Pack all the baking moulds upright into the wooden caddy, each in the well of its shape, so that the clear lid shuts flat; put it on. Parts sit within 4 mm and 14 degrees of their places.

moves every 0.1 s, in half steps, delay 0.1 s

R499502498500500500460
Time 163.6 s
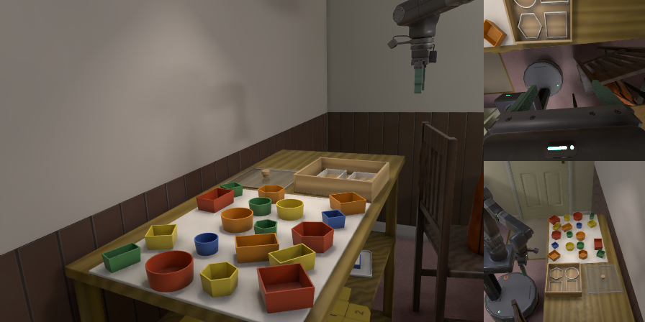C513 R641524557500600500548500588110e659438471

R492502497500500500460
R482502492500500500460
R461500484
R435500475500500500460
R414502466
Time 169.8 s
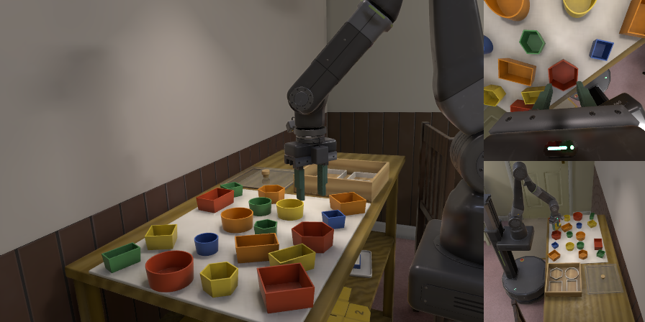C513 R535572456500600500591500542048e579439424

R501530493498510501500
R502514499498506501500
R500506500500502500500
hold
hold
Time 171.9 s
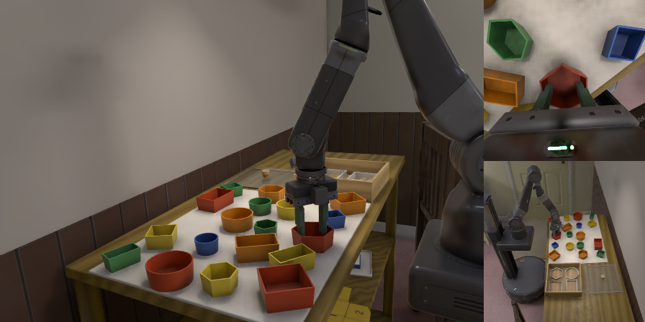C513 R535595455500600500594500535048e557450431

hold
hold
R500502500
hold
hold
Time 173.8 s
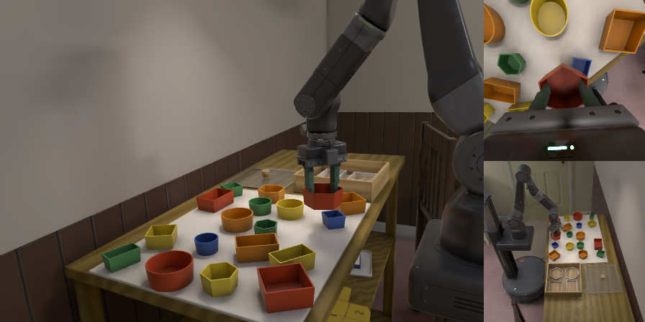C513 R545577472500600499593500537058e577441433

R555500600502496499500
R558502601502496499500
R558502601502494499500
R557502599
R557504599502496499500
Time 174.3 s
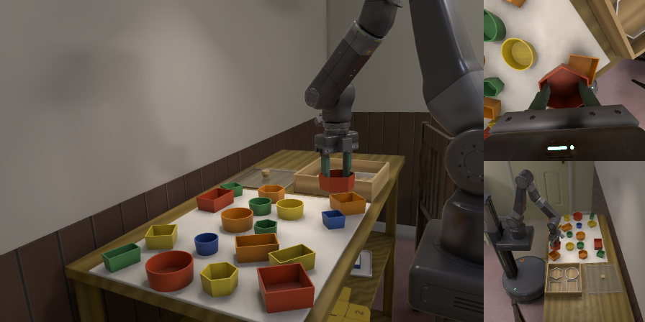C513 R562576501500600499591501541058e581444447

R556504601502496499500
R556504601502496499500
R557504599501496497500
R556506597500496500500
R554508596500496500500
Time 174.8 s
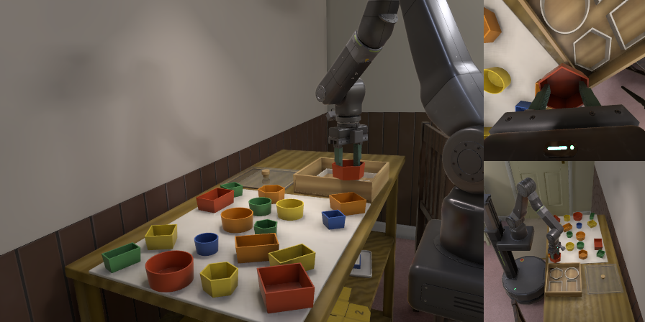C513 R577577528500600500590500544058e586450464

R548510585502496499500
R539512568502494499500
R526514543
R515514524
R506508508
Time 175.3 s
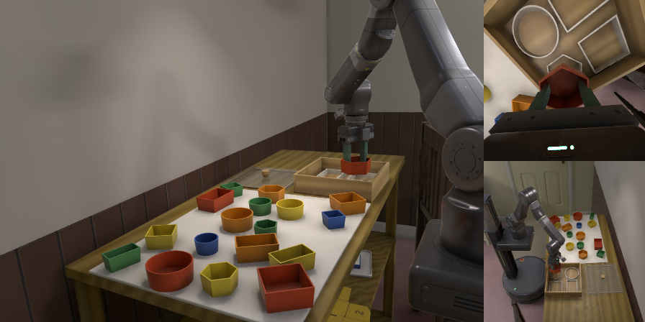C513 R587580546500600499588501548058e590458478

R501502502
hold
hold
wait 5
R498514496
R495530496500498500500
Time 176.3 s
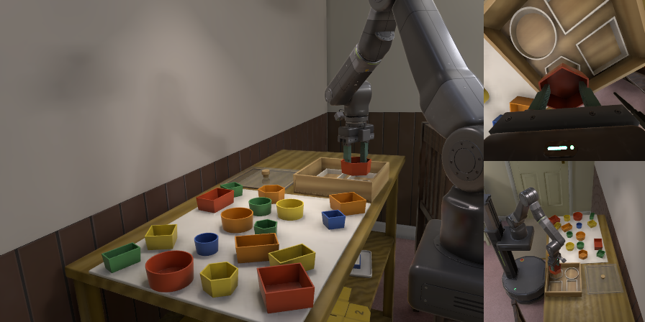C513 R587580547500600500588500548058e590459479

R495544496
R496550497
R499550498
R501544497
R501532497
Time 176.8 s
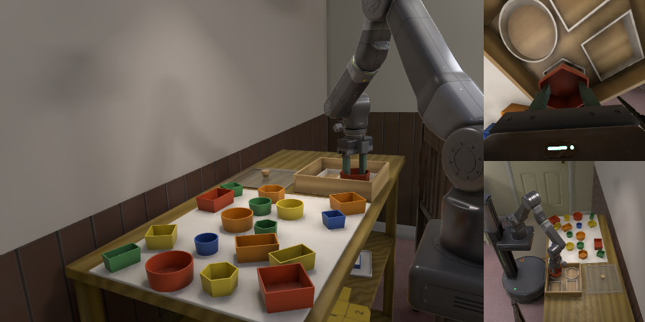C513 R587590546500600500587500548058e588464484

R501520497
R499510498
hold
hold
R502500499500500500490
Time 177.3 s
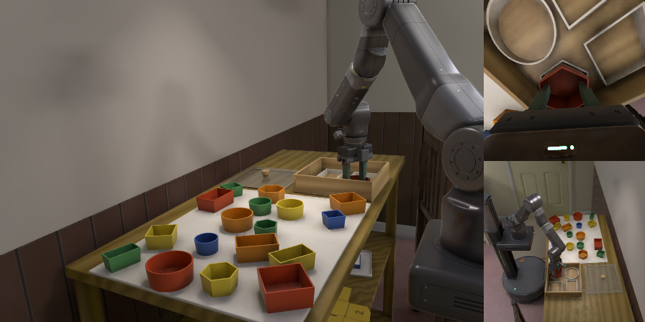C513 R587596546500600500587500548058e587466487

hold
R499502498
R499502498
hold
hold
hold
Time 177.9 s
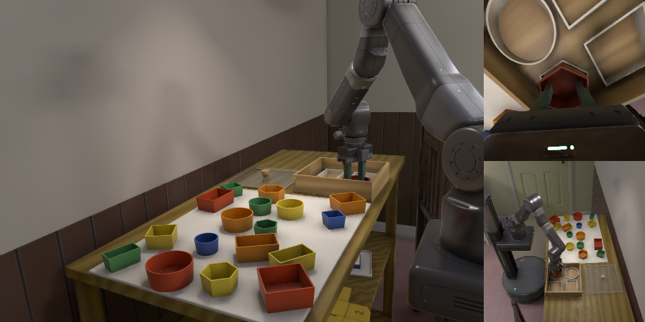C513 R587596546500600500587500548048e587467487

hold
R499488498
R499474498
R492456497
R480448497
R451452492500498500500
R418466486500494500519
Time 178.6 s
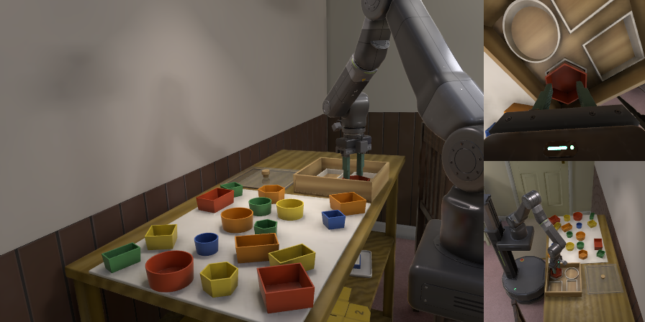C513 R585589546500600500588500548048e588462482

R399480482500490500500
R393488483500488500500
R391494484500488500500
R390498482500488500500
R390500482500488500500
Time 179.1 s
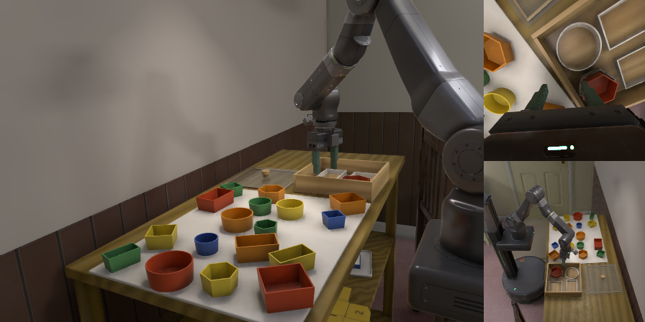C513 R562582542500600500584500555067e576461476

R392502481500486500500
R393502483501486502500
R393502483501488502500
R390502482499488503500
R390500482498488501500
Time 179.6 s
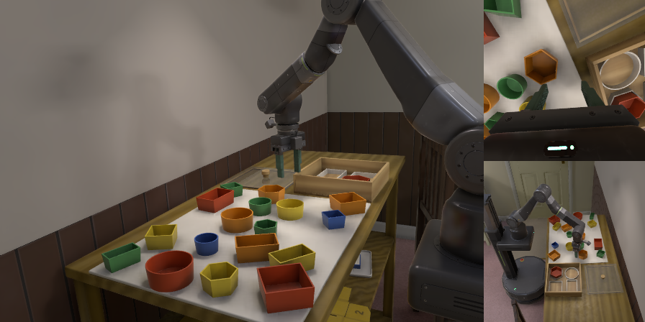C513 R529582538501600500576499565067e561466472

R393502483500488500500
R393502483501488502500
R392504481501486502500
R390506482500486500500
R393512483500488500500
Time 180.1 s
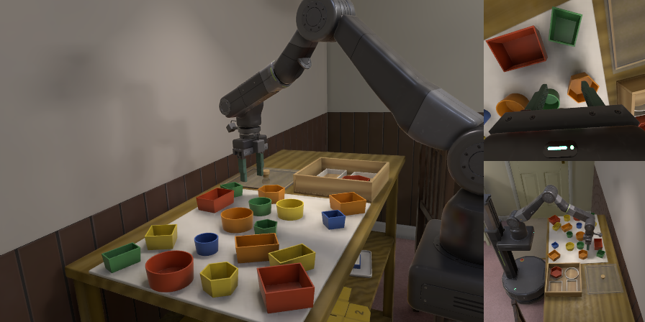C513 R503582534500600500569500573067e546475470

R398516485501488502500
R414524486501488502500
R434530489501488502500
R461530493498490501500
R483522497498494501500
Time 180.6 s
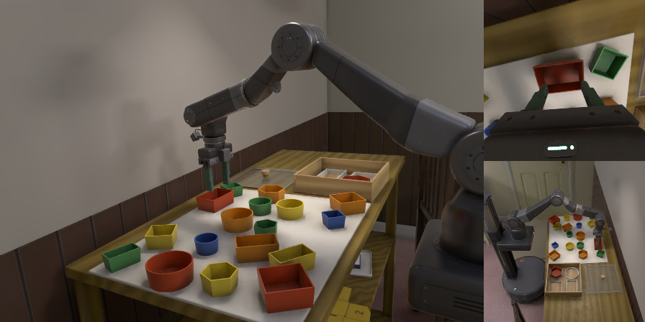C513 R475587529501600500559499581067e532490468

R495514498
hold
R502502499
hold
hold
hold
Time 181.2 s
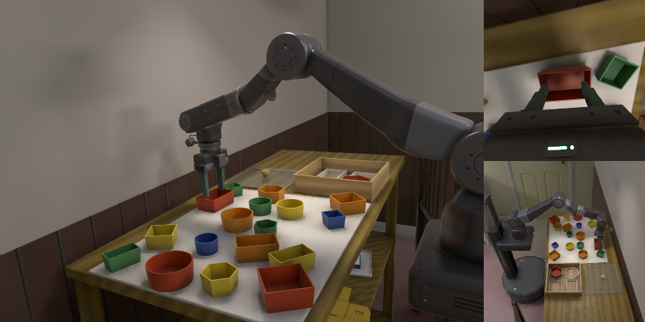C513 R472590529500600499556500583067e530493469

R504500498
hold
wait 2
R504510500501498502500
R505520502
R505526502
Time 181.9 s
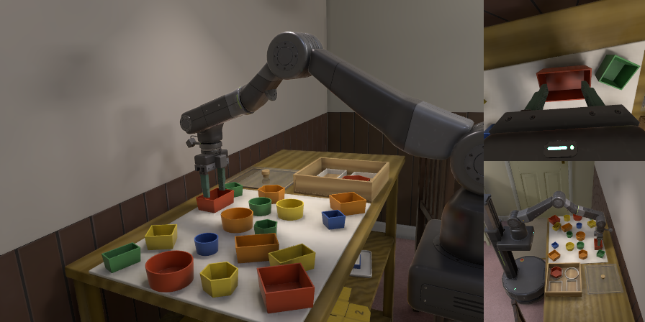C513 R473591529500600500556500583067e531493469

R503526501
R502520499
R502510499502500499513
R502504499
R501502497500500500500
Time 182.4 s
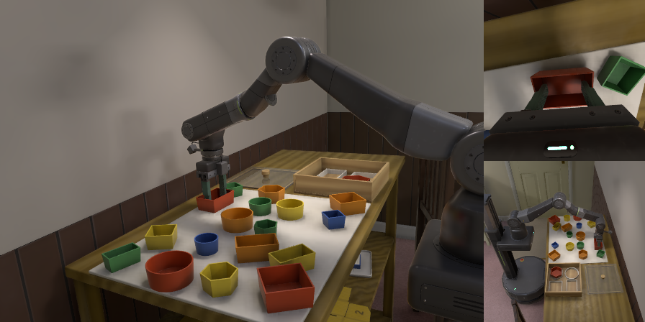C513 R473596530500600500556500583067e530495470

hold
hold
hold
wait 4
R502486499
R502470499
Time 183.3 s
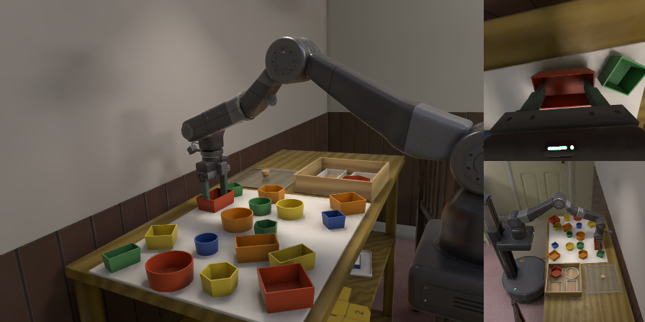C513 R473596529500600500556500583077e530495470

R504446500
R512432505
R537432519
R565446534
R586464546
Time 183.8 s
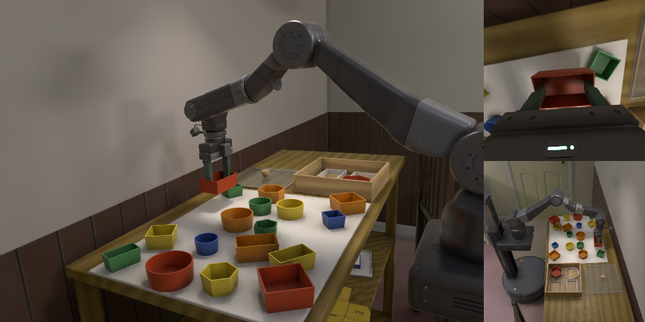C513 R478581532500600500556500583077e534487469

R595476550500498500500
R600488555
R600494555
R600498555
R602498554
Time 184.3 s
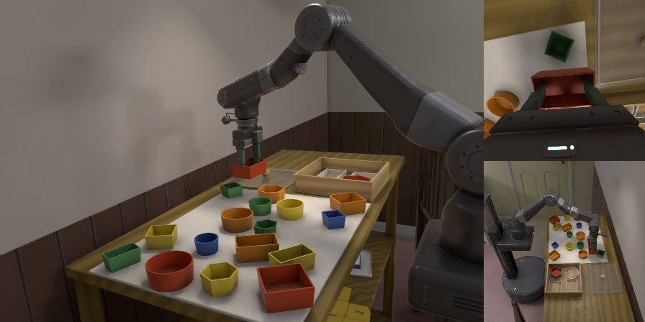C513 R504576547500600500555500583077e548478475

R602500554500498500500
R602500554
R602500554
R602500554
R601500552
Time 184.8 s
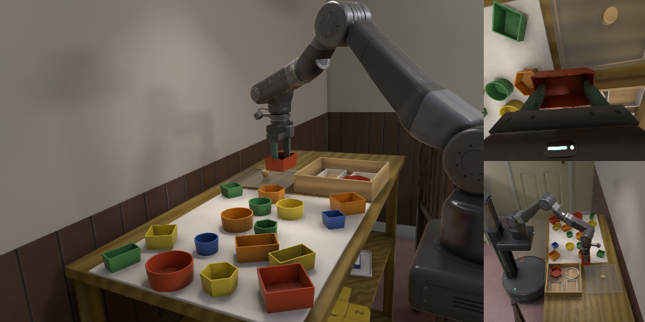C513 R531576562499600500554501584077e561476484

R601500552502498499500
R600500555
R600502555
R599504553
R598506551499498498500
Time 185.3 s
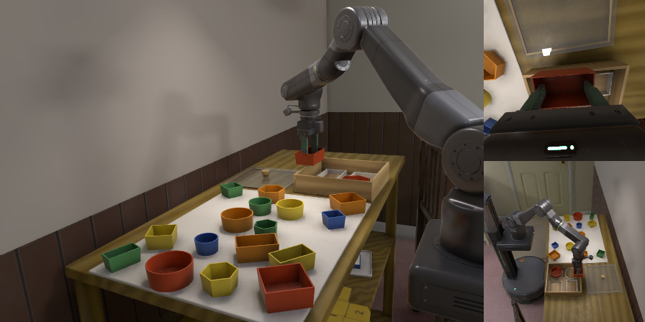C513 R558576576499600500553500585077e574478493

R586508546
R570510536
R546512524
R526512511
R511508503
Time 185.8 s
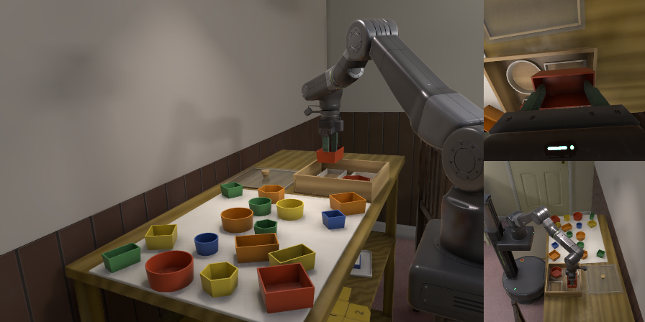C513 R576579587500600499553500585077e583485501

hold
hold
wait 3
R498498496
hold
hold
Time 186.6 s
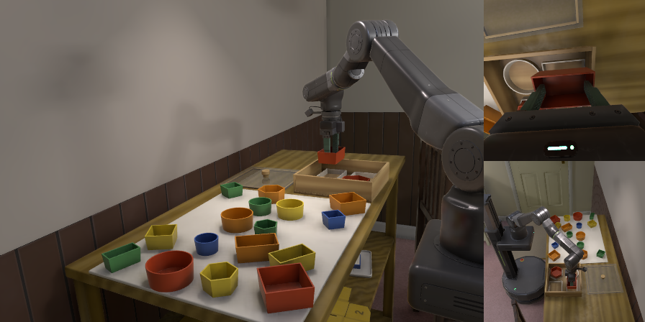C513 R577580587500600500553500585077e584486502

hold
R501514497
R501530497
R501546497501498502500
R499554498
R501554497
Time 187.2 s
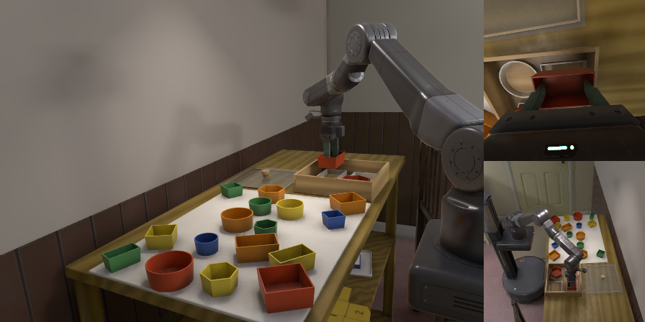C513 R577584587500600500553500585077e584488503

R501544497
R501530497
R499520498500500500490
R499510498
hold
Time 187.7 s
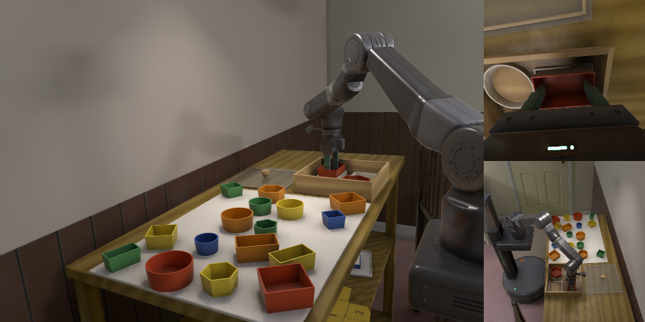C513 R577595587500600500552500585077e583493506

hold
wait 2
R501488497
R500472496
R496454488
R493444477
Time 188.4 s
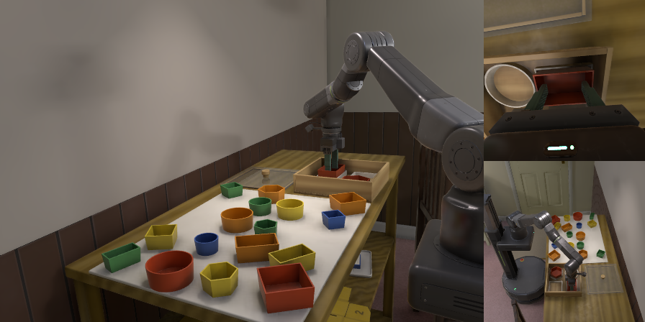C513 R577593587500600500552500585067e583491505

R482450447502498499500
R472464415500494500482
R465478397500492500500
R463488393500490500500
R462494391500488500500
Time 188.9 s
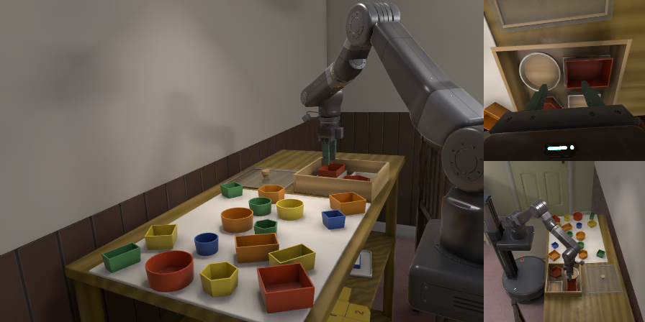C513 R571582571500600500549500587061e581475493

R464498390499488498500
R464500390497490499500
R462500391498490501500
R462500391500488500500
R462502391500488500500
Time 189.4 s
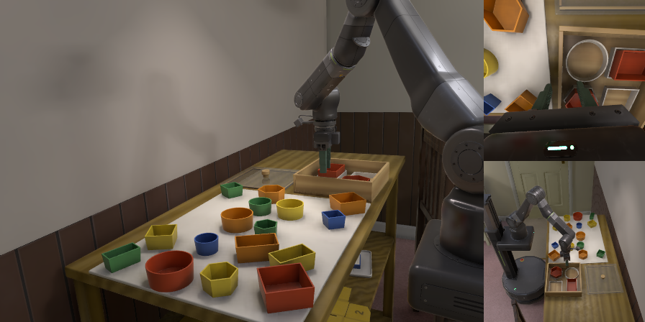C513 R561581542500600500540500592049e577460476

R462502391498488501500
R462500391498488501500
R462500391500490500500
R462502391500490500500
R463502393498488501500
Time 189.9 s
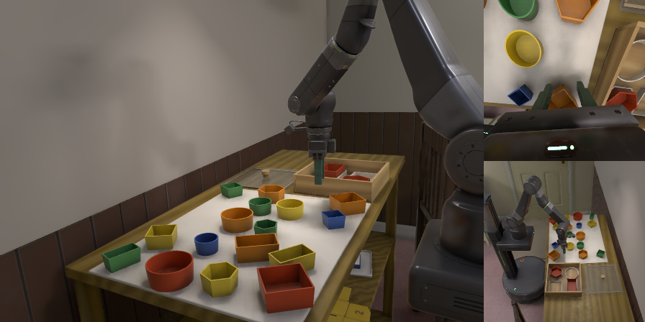C513 R552581515500600500530500595049e573451458

R463502393498488501500
R464502390498488501500
R462502391500488500500
R463500393500490500500
R463502393498490501500
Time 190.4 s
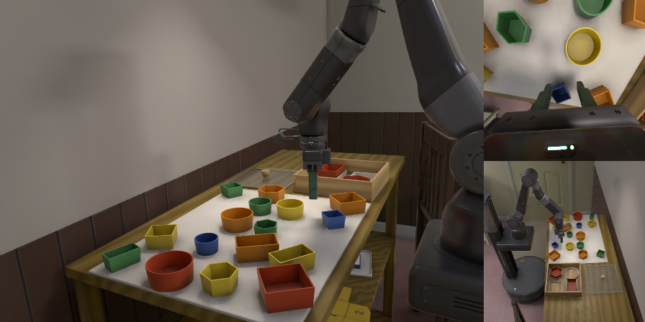C513 R542582486500600500520500598049e570446442

R462502391498488501500
R462502391498488501500
R462500391498488501500
R461500394498490501500
R461502392498490501500
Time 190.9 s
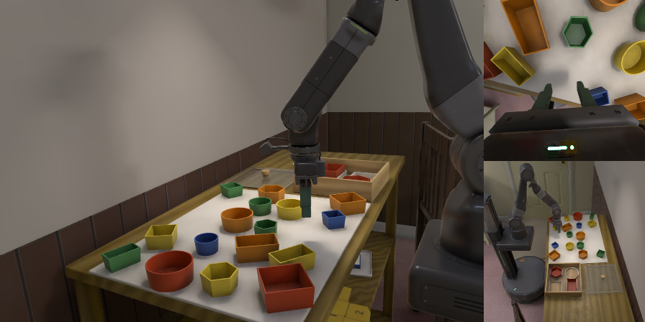C513 R532581457500600501510499600049e568443426

R461504392498488501500
R461504392498488501500
R461506392498488501500
R461512394500488500500
R463518397499488498500
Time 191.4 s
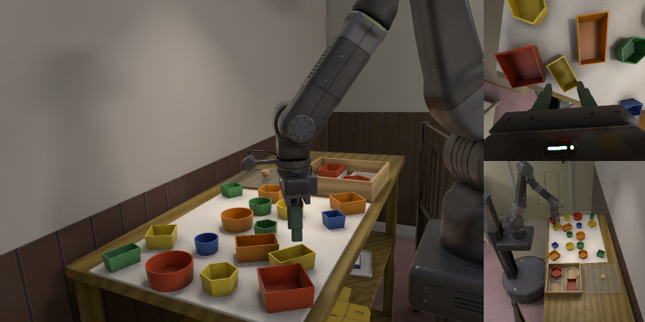C513 R521582426500600501498499600049e566444411

R468524411497490499500
R473530430498490501500
R483532457498492501500
R492526480498494501500
R497516495
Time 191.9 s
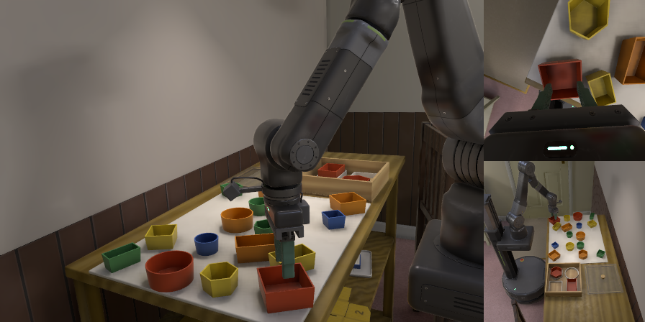C513 R514588405500600501489499599049e558449400

hold
hold
hold
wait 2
R499502503
hold
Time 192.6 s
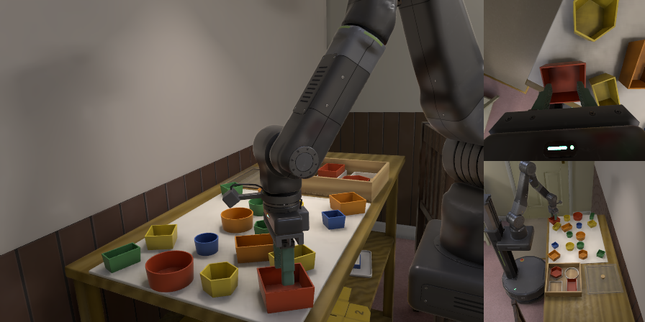C513 R513590404500600500487500599049e556450399

R501504502
hold
hold
R501510502
R503520501500498500500
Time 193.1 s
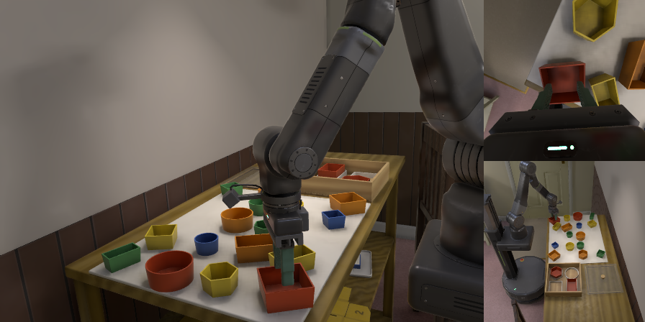C513 R513590404500600500487500599049e556450399

R503526501
R503526501
R500520500
R500512500500500500512
hold
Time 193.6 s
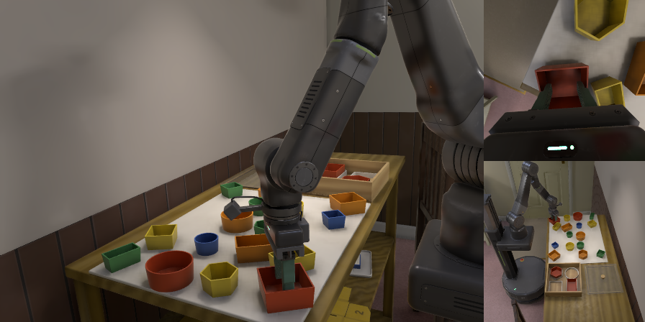C513 R513596404500600500486500599049e551453398

hold
hold
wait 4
R501488502
R501472502
R504450503
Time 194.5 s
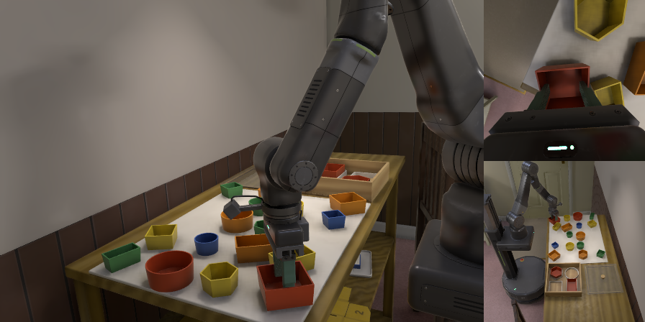C513 R513594404500600500486500599059e551453398

R506432508
R517434534500502500500
R532448562500506500500
R545464583500510500500
R552478593500512500500
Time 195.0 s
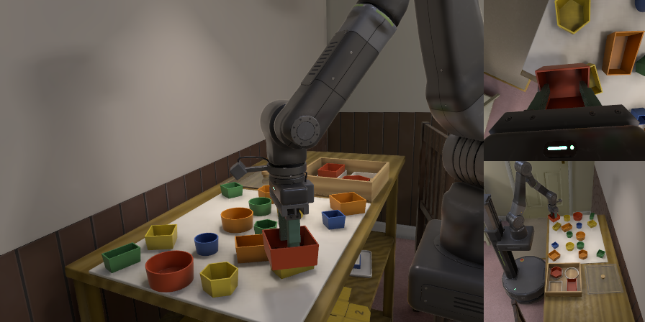C513 R518579414500600500489500599059e566444405

R555488598500512500500
R554494601502512499500
R554500601502510499500
R554502601502510499500
R554502601502512499500
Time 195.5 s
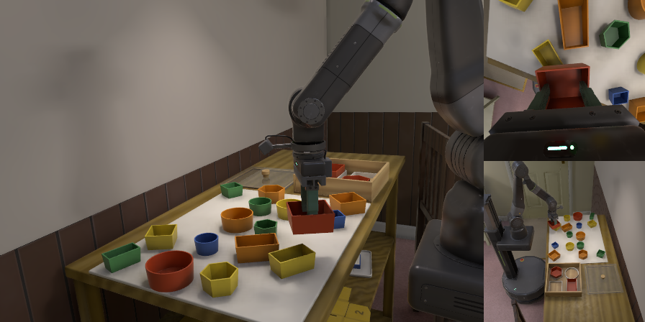C513 R532576440500600499500501600059e576440417

R554502601502512499500
R554502601502512499500
R554502601502512499500
R555504602502512499500
R555504602502512499500
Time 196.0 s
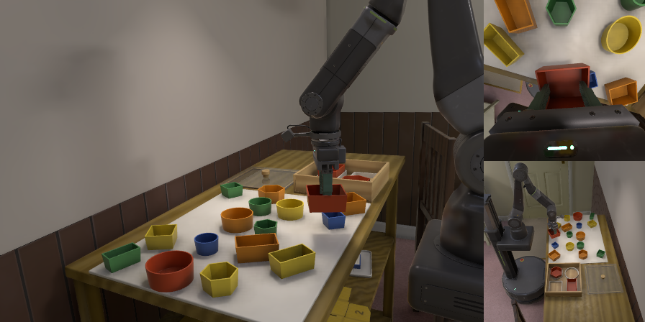C513 R547576466500600500511500599059e580440428

R554502601502512499500
R554502601502510499500
R552502601502510499500
R553502603502512499500
R555502602502512499500
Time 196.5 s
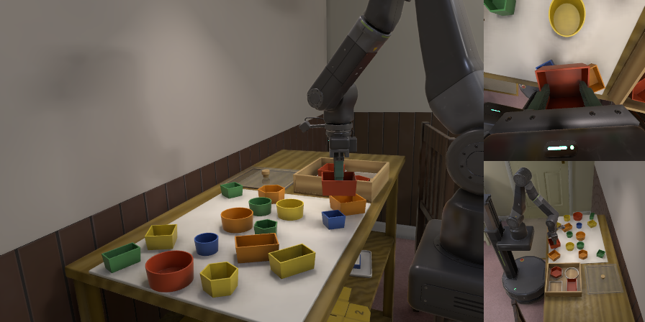C513 R561576493500600500521500598059e582442442

R554504601500512500500
R554504601500512500500
R554502601502512499500
R554502601502512499500
R554502601502512499500
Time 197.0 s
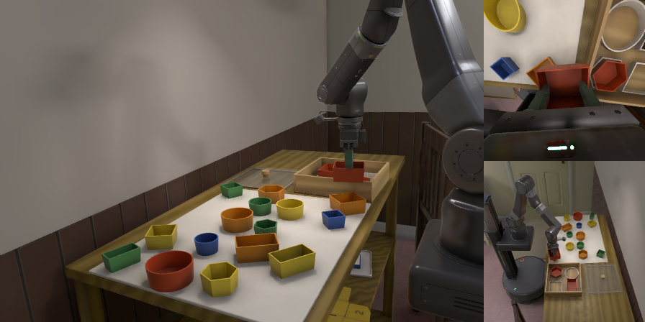C513 R575576520499600500532501595059e586447459

R554502601501510497500
R553502599502510499500
R553504599502512499500
R552504597500512500500
R552504597500512500500
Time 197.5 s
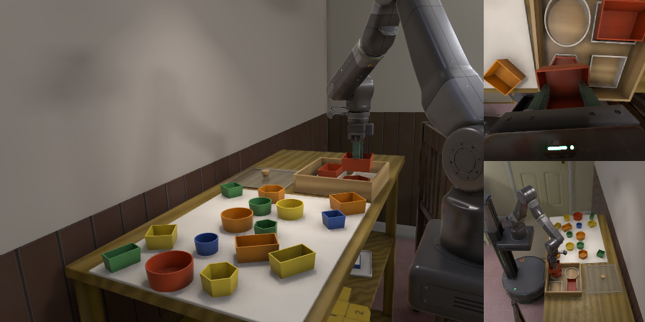C513 R590576547500600500542500591059e591456476

R551506595502512499500
R545508583502512499500
R536510567502510499500
R525512544502508499500
R515514524502506499500
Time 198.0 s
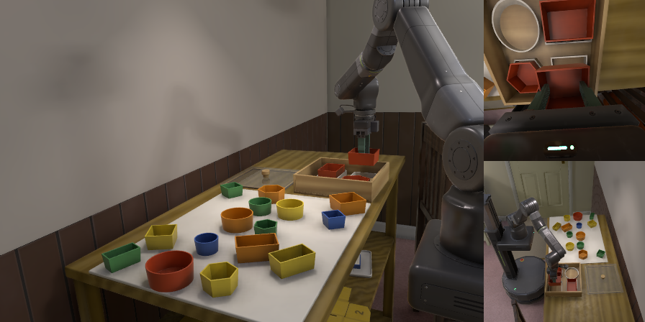C513 R602578569500600500551500586059e597468491

hold
R500502500
hold
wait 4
R500500496
hold
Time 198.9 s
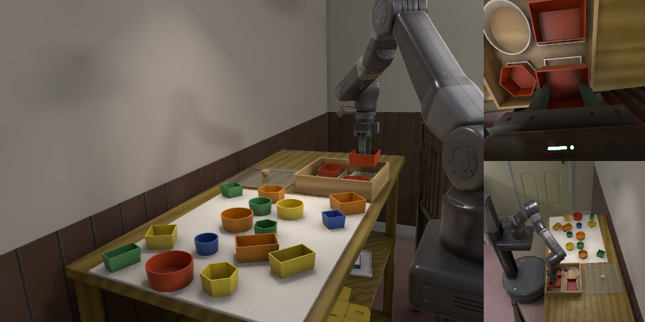C513 R603580571500600500552500585059e597471494

hold
R499500498
hold
R499506498
R499520498
R499538498
R500550500
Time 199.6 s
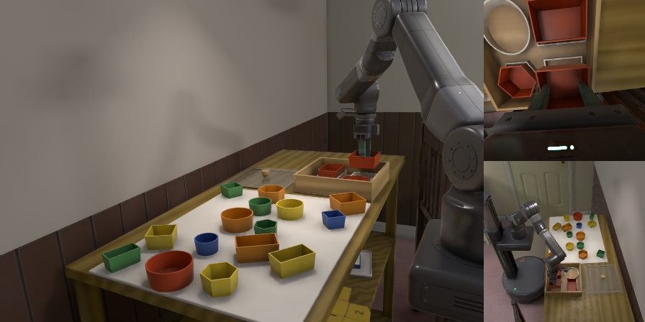C513 R602583571500600500552500585059e597472494

R499554498
R501550497
R501538497
R501526497
R499514498501500502490
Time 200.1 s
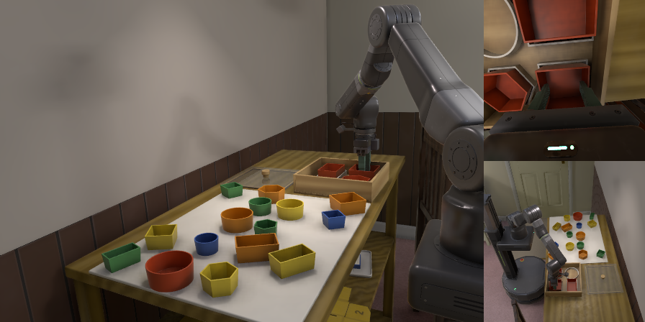C513 R603595571500600500552500585059e596478499

R499508498
R499502498500500500500
hold
hold
R501502497
